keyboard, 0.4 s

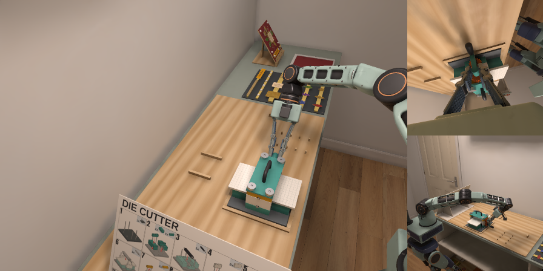R 231 733 740, -25 79 -56, 91 -1 -42, 19. Base. Camera 1657, -3 65 76, 100 4 0

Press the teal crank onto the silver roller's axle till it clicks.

> a2 s3 x19
